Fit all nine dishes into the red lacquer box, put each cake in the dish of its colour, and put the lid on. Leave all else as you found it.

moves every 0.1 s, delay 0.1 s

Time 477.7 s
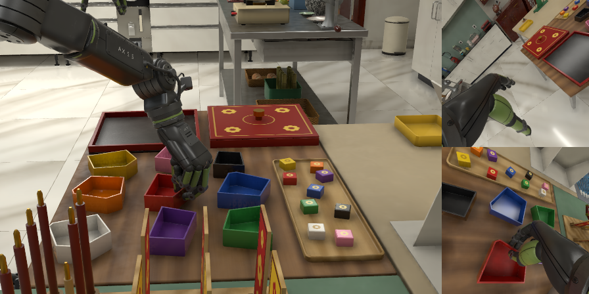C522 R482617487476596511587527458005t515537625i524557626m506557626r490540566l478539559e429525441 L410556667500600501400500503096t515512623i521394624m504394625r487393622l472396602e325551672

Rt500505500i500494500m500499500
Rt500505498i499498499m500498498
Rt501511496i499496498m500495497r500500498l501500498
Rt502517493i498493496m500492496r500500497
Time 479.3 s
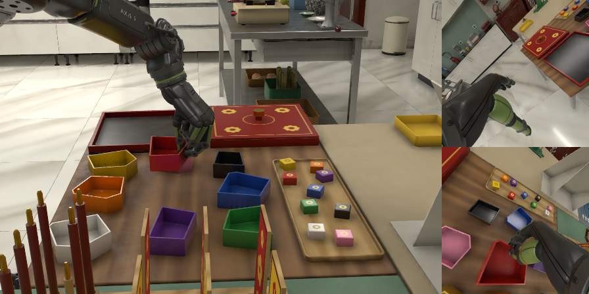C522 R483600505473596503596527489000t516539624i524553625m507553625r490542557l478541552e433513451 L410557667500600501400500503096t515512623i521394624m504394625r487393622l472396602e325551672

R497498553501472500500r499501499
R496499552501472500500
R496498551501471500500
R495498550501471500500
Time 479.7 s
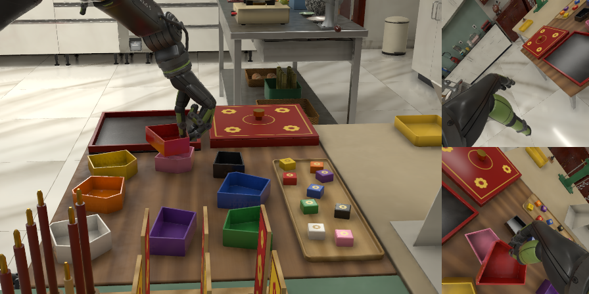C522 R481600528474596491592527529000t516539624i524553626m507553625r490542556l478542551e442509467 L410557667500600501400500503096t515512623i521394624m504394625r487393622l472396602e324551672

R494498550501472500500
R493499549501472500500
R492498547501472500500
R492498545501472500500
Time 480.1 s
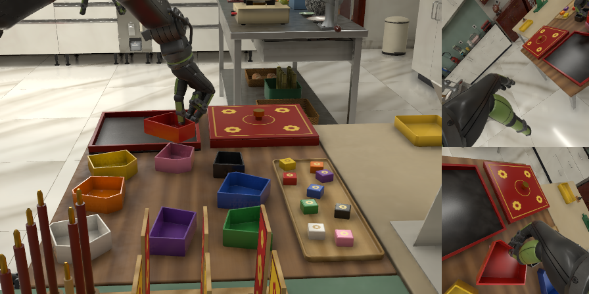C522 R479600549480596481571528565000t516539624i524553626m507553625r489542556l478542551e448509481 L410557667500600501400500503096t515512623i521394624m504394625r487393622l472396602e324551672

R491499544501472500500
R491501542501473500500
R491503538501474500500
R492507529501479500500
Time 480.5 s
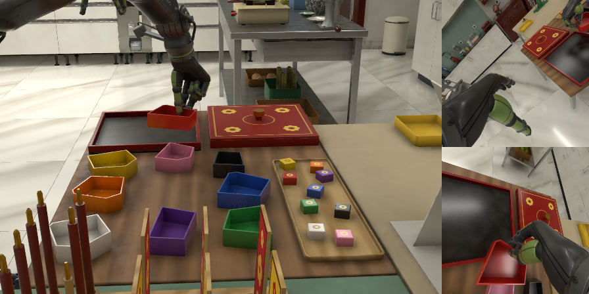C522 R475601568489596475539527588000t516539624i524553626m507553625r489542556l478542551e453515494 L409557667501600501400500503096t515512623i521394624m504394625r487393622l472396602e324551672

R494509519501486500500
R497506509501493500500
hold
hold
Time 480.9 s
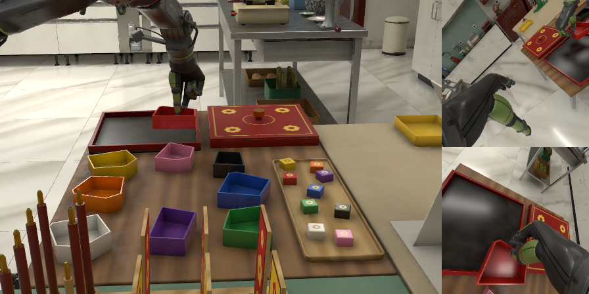C522 R473604575493596474523527594000t516539624i524553626m507553625r489542556l478542551e454519499 L409557667501600501400501503096t515512623i521394624m504394625r487393622l472396602e324551672

R500499498500500500500
hold
hold
hold
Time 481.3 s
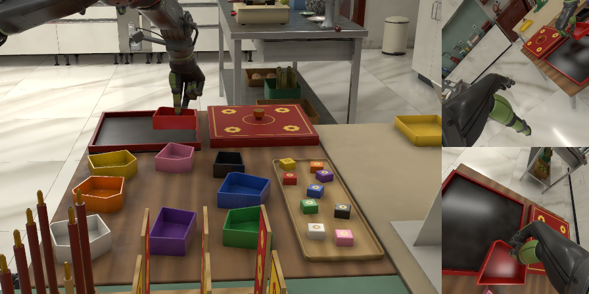C522 R473604575493596474522527594000t516539624i524553626m507553625r489542556l478542551e454519498 L409557667501600501400501503096t515512623i521394624m504394625r487393622l472396602e324551672

R499498499
L499500499
R500497499e499502501 L499503499e500502500
Re499505500 L499508499e500506500
Re498508498 L499512499e501512500
Re498509498 L500514499e502515500
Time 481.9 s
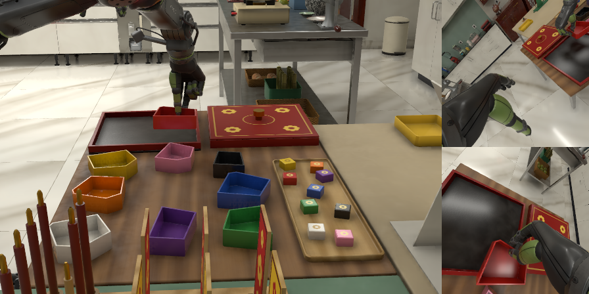C522 R473604575493596474522527594000t516539624i524553626m507553625r489542556l478542551e454520498 L409559667500600501400500503096t515512623i521394624m504394625r487393622l472396602e324554672

Re497511498 L500516499e502517500
R499498500e497512498 L499516499e502518500
Re498512498 L499516499e502518500
Re498510499 L499513499500500500500e502515500
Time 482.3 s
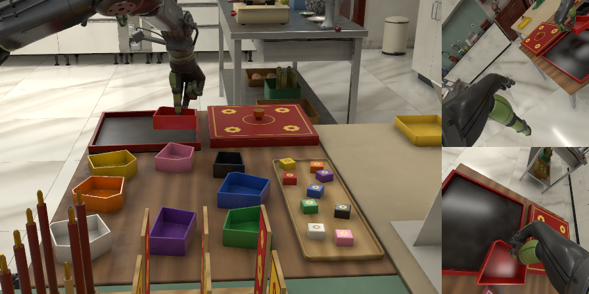C522 R473604575493596474522527594000t516539624i524553626m507553625r489542556l478542551e453525496 L409567667500600501400500503096t515512623i521394624m504394625r487393622l472396602e324562672

R500499499t503518493m498493497r500501500e498508499 L500511499e501512500
Re499506500 L499508499e501508500
hold
hold
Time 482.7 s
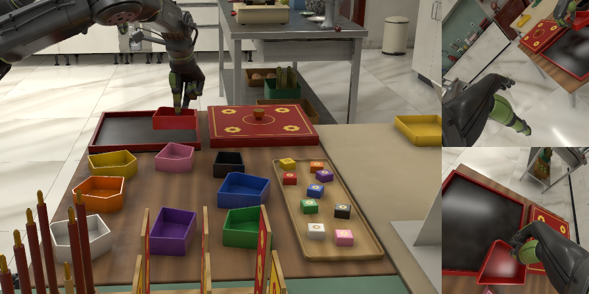C522 R473604575493596474522527594000t516540624i524553626m506553625r490543556l478542551e452527496 L409572667500600500400500503096t515512623i521394624m504394625r487393622l472396602e324566672

hold
hold
R498505501499499499500
R497510502499498498500
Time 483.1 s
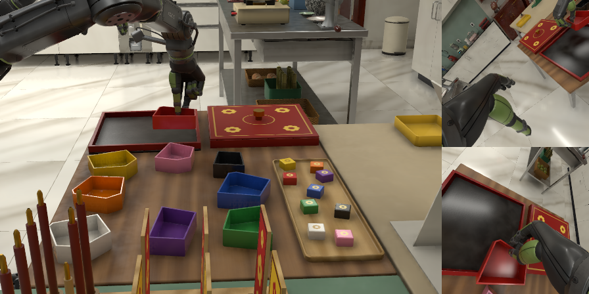C522 R473604575493596474522527594000t516540624i524553626m506553625r490543556l478542551e452527496 L409572667500600501400500503096t515512623i521394624m504394625r487393622l472396602e324566672

R497513501
R498513500
R499511499
R499509499
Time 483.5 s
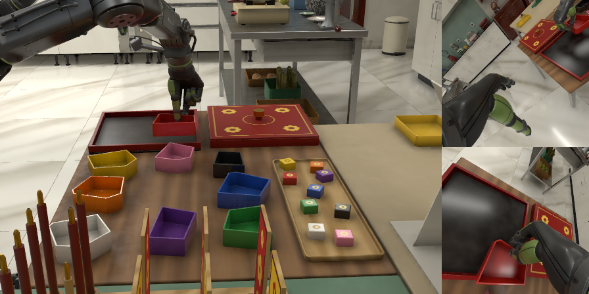C522 R472610576495596473521527594000t516539624i524553626m506553625r490543556l478542551e453529498 L409572667500600501400500503096t515512623i521394624m504394625r487393622l472396602e324566672

R499508499
R500509499
R501508498
R501507498
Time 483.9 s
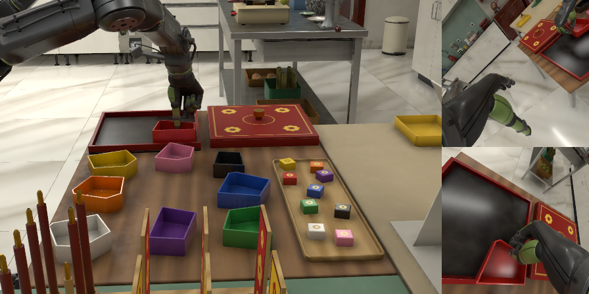C522 R473614576495596473521527594000t516539624i524553626m506553625r490543556l478542551e453531499 L409572667500600501400500503096t515512623i521394624m504394625r487393622l472396602e324566672

R501504498
R500502498t501514495i498494498m500495498
Rt500505498i499498499m500498499
Rt500499500i500501500m500501500
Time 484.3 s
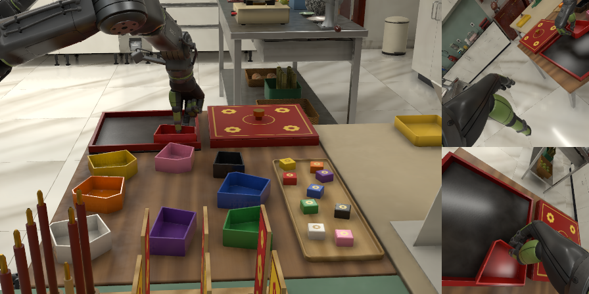C522 R473616576495596473521527594000t516539624i524553626m506553625r490543556l478542551e454532499 L409572667500600501400500503096t515512623i521394624m504394625r487393622l472396602e324566672

Rt500497500i500503500m500504500
Rt500496500i500506500m500506500
Rt500493500i500510500m500509500r500498503l501498502
Rt500495500i500507500m500506500r500499503l500499503
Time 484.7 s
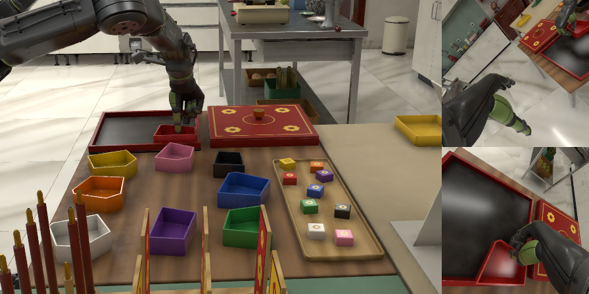C522 R473617575495596473521527594007t515535625i524557625m506557625r490543556l478542551e454532499 L409572667500600501400500503096t515512623i521394624m504394625r487393622l472396602e324566672

Ri500503500r500498507l501498506
Rr500500504
Rr500499503l500499502
Rr500500502l500500502
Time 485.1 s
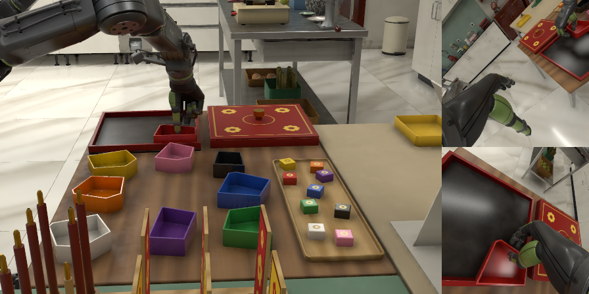C522 R473616575495596473521527594016t515531625i524562625m506562625r490541563l478539557e454532499 L409572667500600501400500503096t515512623i521394624m504394625r487393622l472396602e324566672

Rr500500502
Rr500500502
Rr500500502l501500502
hold
Rr500499501
Rr500499501
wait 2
R499497499 L500496499
R499491499e501493499 L500490499e502491500
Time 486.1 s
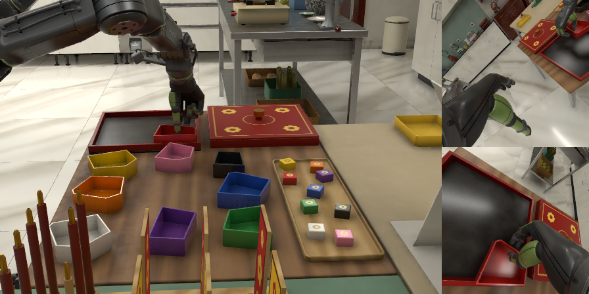C522 R473616575495596473521527594016t515531625i524562625m506562625r490540566l479539560e454532499 L409572667500600501400500503096t515512623i521394624m504394625r487393622l472396602e324565672

R500482499e501484499 L500482499e501482500
R500475499e500477500 L499475499e501477500
R500474499e499477500 L499474499e502477500
R499475499e499479499 L499475499e503478500
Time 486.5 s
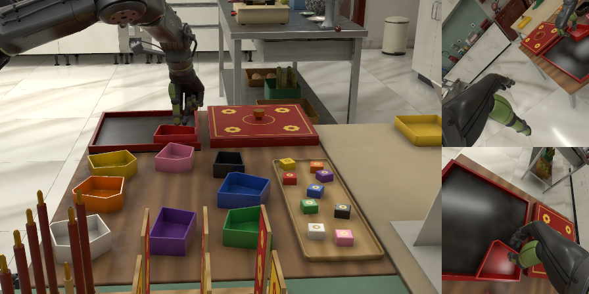C522 R473608575495596473521527594016t515531625i524562625m506562625r490540566l479539560e454523498 L409563667500600501400500503096t515512623i521394624m504394625r487393622l472396602e324557672

R499481499e500482500 L499480499e501481500
R499488499e501486502 L500488498e499485500
Re501493501
hold
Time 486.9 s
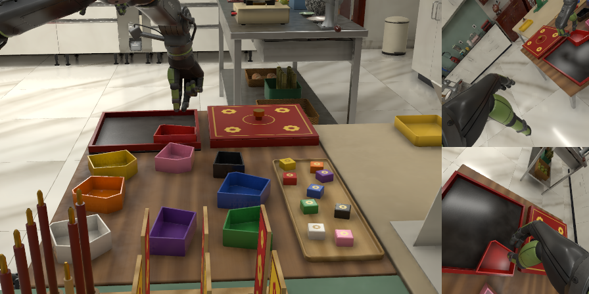C522 R473601575495596473521527594016t515531625i524562625m506562625r490540566l479539560e454517498 L410557667500600501400500503096t515512623i521394624m504394625r487393622l472396602e324550672

hold
hold
R500498499 L499497499
R499498493
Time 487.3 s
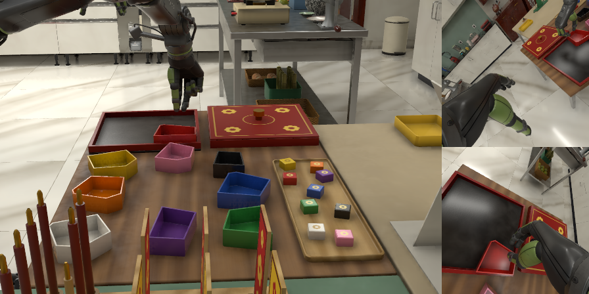C522 R473602575495596473521527594016t515531625i524562625m506562625r490540566l479539560e454517498 L409557667500600501400500503096t515512623i521394624m504394625r487393622l472396602e324550672

R496498483501503500500
R493498469501506500500
R491498455500509500500
R490498447500511500500
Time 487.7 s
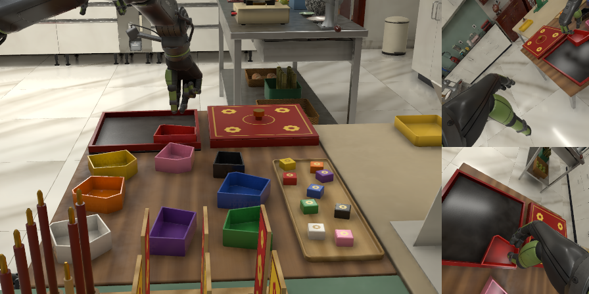C522 R471601566494596474527527593016t515531625i524562625m506562625r490540566l479539560e452514487 L409557667500600500400500503096t515512623i521394624m504394625r487393622l472396602e324550672

R488499443500511500500
R488499442500511501500
R489499442500512501500
R489499442499512500500
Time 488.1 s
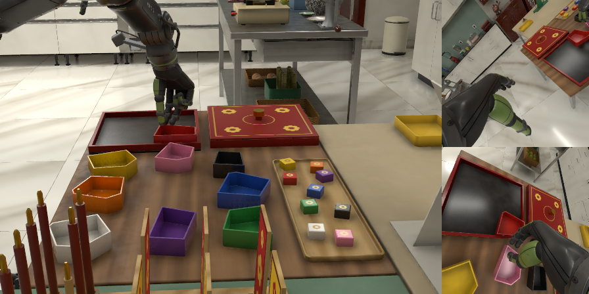C522 R467601541489597476542526587016t515531625i524562625m506562625r490540566l479539560e443515462 L409557667500600500400500503096t515512623i521394624m504394625r487393622l472396602e324550672

R488499442499511500500
R489499447499510500500
R491499458500508500500
R494499467499506500500e468578470
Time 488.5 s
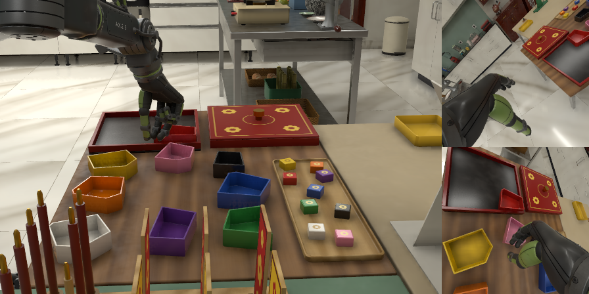C522 R463601518486597479556525579016t515531625i524562625m506562625r490540566l479539560e427537438 L409556667500600501400500503096t515512623i521394624m504394625r487393622l472396602e324550672

R494499469499506501500e469573484
R493499459498507501500e460567488
R491499448498509500500e452562493
R489500441498511501500e449546494
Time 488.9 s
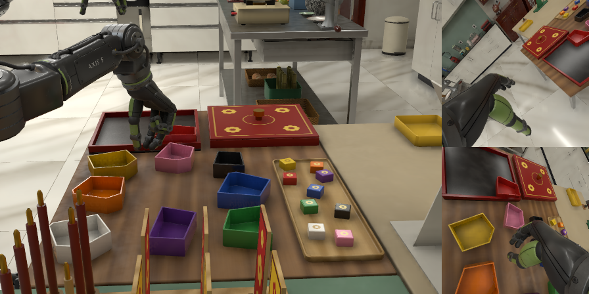C522 R460601503483597481563525573016t515531625i524562625m506562625r490540566l479539560e410568432 L410557667500600500400500503096t515512623i521394624m504394625r487393622l472396602e324551672

R488499439499512501500e450532496
R488499438499512501500
R488500439498511501500
R489502441498510501500
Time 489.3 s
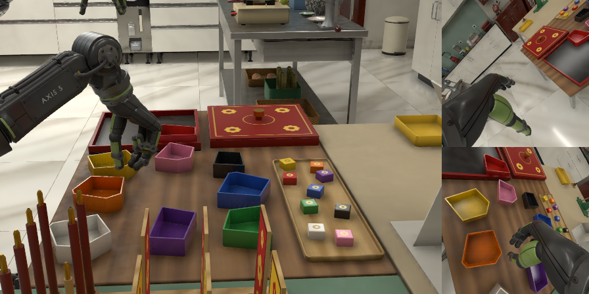C522 R455601478480597485575525561016t515531625i524562625m506562625r490540566l479539560e389581432 L409556667500600501400500503096t515512623i521394624m504394625r487393622l472396602e324551672

R489504443498510501500
R490509454499508501500
R493513469499506500500
R497511483
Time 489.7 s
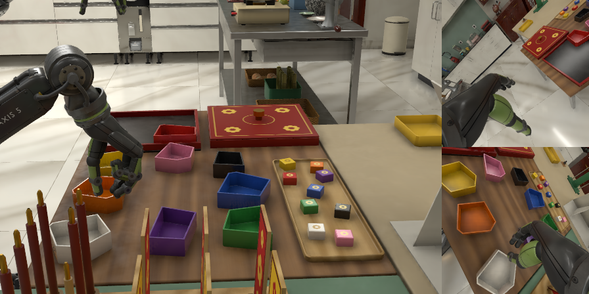C522 R451605457478597487582526550016t515531625i524562625m506562625r490540566l479539560e377585433 L409556667500600501400500503096t515512623i521394624m504394625r487393622l472396602e324551672

hold
R500500499
hold
hold
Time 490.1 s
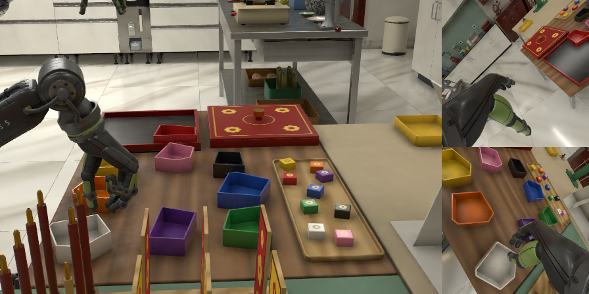C522 R451607454478597487583526549016t515531625i524562625m506562625r490540566l479539560e376585433 L409556667500600501400500503096t515512623i521394624m504394625r487393622l472396602e324551672

hold
hold
R501499501
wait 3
R500509500500501501500
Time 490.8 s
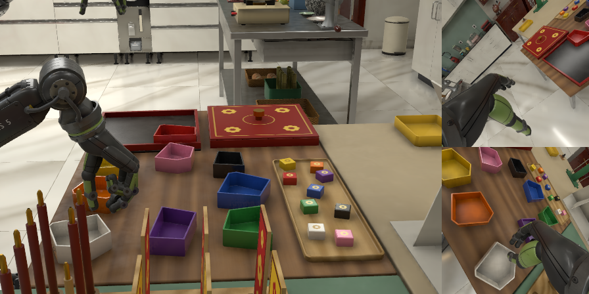C522 R451607454478596486583526549016t515531625i524562625m506562625r490540566l479539560e377585433 L409556667500600501400500503096t515512623i521394624m504394625r487393622l472396602e324551672

R500518499
R500521499
R500519500t500506500i500495500m500495500
R500514501
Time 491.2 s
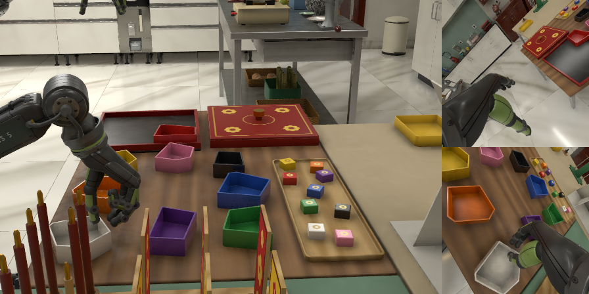C522 R451615454476596487583527548014t515532625i524561626m506562625r490540566l479539560e374587435 L409556667500600501400500503096t515512623i521394624m504394625r487393622l472396602e324551672

R500508500i500494500m500495500
R500504500t500505500i500494500m500495500
Rt500505500i500494500m500495500
Rt500505500i500494500m500495500
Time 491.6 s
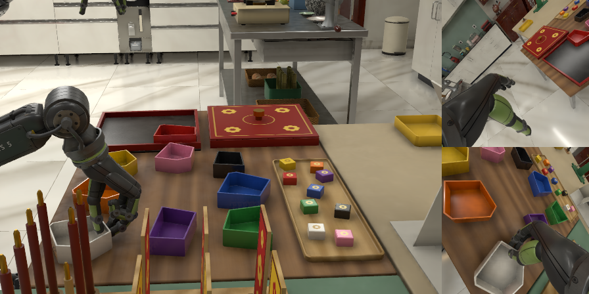C522 R451618454477596487583527548002t515538625i524554626m506555625r490540566l479539560e373588435 L409556667500600501400500503096t515512623i521394624m504394625r487393622l472396602e324551672

Rt500502499i500498499m500499500
Rt500509497i499496498m500498498r500500499l500500499
Rt501516493i498493496m500495496r500500497l500500497
Rt502521492i498494496m499493496l501500497
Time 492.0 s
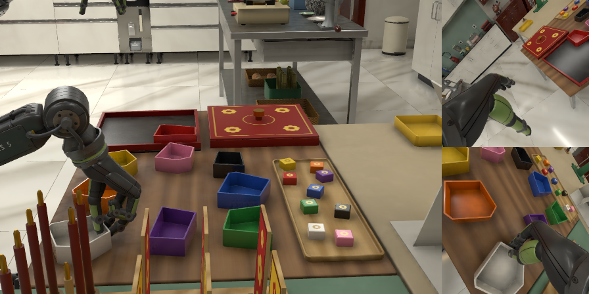C522 R451618454477596487584527548000t515538625i524552626m506553625r490540565l479539559e373588435 L409556667500600501400500503096t515512623i521394624m504394625r487393622l472396602e324551672

Rt502519492m499494497r500500497
Rt502519493i498491496m499492497r500500497l501501498
Rl500500498e502504503
Ri497489496r500500497l500500498e504511508
